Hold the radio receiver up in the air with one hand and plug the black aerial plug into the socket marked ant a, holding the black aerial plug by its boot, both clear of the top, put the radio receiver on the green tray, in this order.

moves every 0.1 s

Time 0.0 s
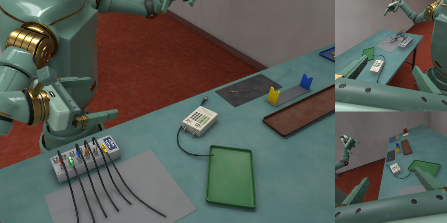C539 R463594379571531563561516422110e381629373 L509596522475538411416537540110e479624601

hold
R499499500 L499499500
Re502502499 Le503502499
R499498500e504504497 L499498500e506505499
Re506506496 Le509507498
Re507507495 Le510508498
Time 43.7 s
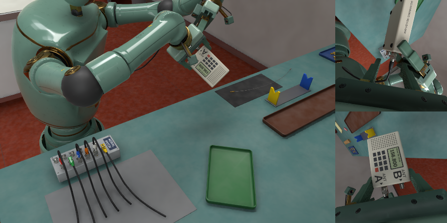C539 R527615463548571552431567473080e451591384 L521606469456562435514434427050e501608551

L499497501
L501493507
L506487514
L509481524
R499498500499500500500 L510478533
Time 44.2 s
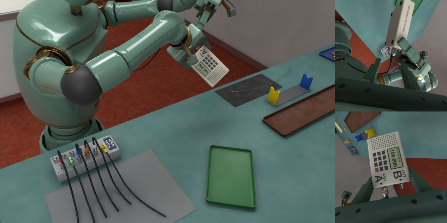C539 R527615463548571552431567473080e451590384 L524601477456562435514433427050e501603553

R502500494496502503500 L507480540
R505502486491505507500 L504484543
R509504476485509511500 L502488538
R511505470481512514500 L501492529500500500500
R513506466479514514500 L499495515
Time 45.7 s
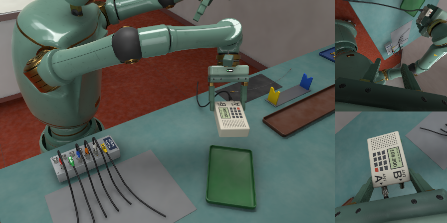C539 R544633414501586449400501499080e474584423 L526594495457562435514433427050e500598566

R508546469495502500500
R507548472
R506548473499500500500
R505541477
R504532482
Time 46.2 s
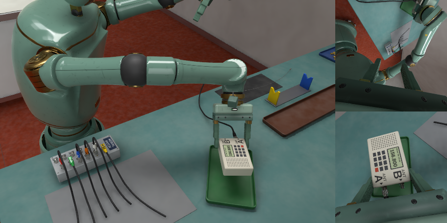C539 R548659399500584445400500501080e478600418 L526594495457562435514433427050e500598566

R502518490 L498499501
R500507496
hold
hold
hold
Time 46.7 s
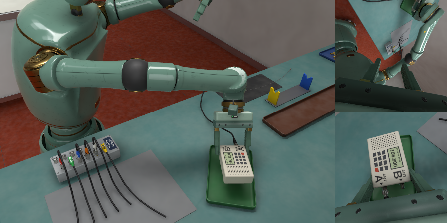C539 R549663397500584445400500500080e478604417 L526594495457562435514433427050e500598566

hold
L499499501
R499498501499500500500
hold
L499499501
R499498500
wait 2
R498505496
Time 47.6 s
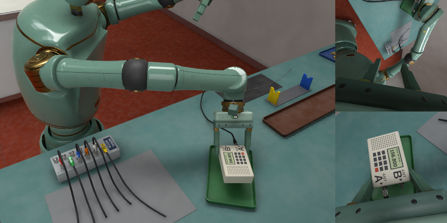C539 R549663397500583445400500500080e478604417 L526594495457562435514433427050e500598566

R496512492
R496518491
R497517492
R497514496
R499508499
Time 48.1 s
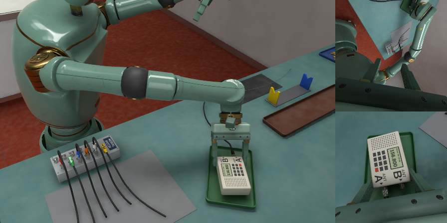C539 R547671393500583445400500501080e478608414 L526594495457562435514433427050e500598566

R499504501
hold
hold
hold
hold
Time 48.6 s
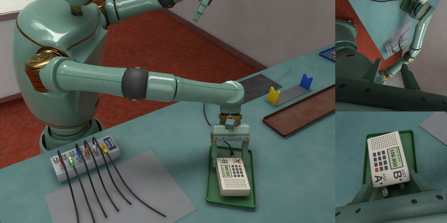C539 R547673393500583445400500501080e478609414 L526594495457562435514433427050e500598566

hold
R499497500
hold
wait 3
R499499500500500500515
hold
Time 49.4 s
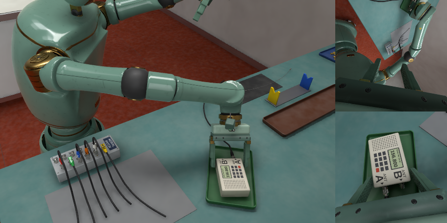C539 R547672393500583445400500501095e478609414 L526594495457562435514433427050e500598566

hold
R500499500
R500497500
R499489502
R499478504
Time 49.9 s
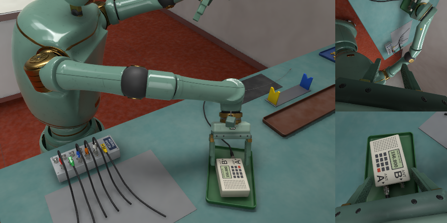C539 R547669394500583445400500501095e478608414 L526594495457562435514433427050e500598566

R499466507
R499457511
R499454513
R499454514
R499462512
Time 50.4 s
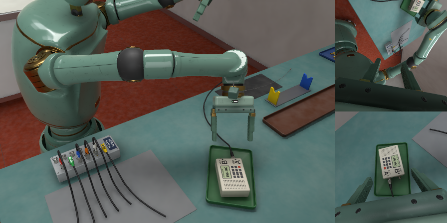C539 R547648400500583445400500500095e477596417 L526594495457562435514433427050e500598566

R499472509
R499485505
hold
hold
hold
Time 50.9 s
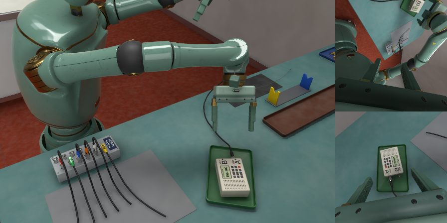C539 R547643402500583445400500500095e476592420 L526594495457562435514433427050e500598566

R499499500
hold
hold
hold
L499499500
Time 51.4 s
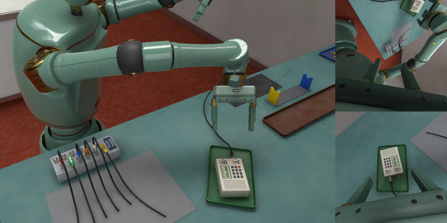C539 R547643402500583445400500500095e476592420 L526594495457562435514433427050e500598566

done
